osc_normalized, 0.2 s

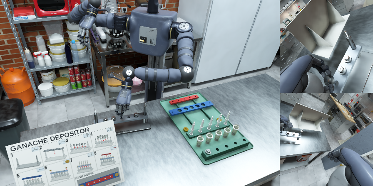R 379 -270 402, 0 0 -100, 100 0 0, 96, tips 15 -12 123, 21 106 124, 4 106 125, -13 107 122, -28 104 102. L 610 50 127, 1 1 -100, -99 -14 -1, 22, tips 15 -28 124, 24 -65 125, 7 -65 125, -10 -43 55, -22 -42 51. Base. Camera 1364 475 914, -74 -31 -60, -40 92 2

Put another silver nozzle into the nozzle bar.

[0.000, 0.000, 0.000, 0.000, 0.000, 0.000, -1.00, 0.000, 0.000, 0.000, 0.000, 0.000, 0.000, 0.000, 0.000, 0.000, 0.000, 0.000, 0.000, 0.000, 0.000, 0.000, -0.001, -0.002, -0.027, 0.009, -0.003, 0.000, 0.85, 0.000, 0.000, 0.000, 0.000, 0.000, 0.000, 0.000, 0.000, 0.000, 0.000, 0.000, 0.000, 0.000, 0.000, 0.000, 0.000, 0.000, 0.000]
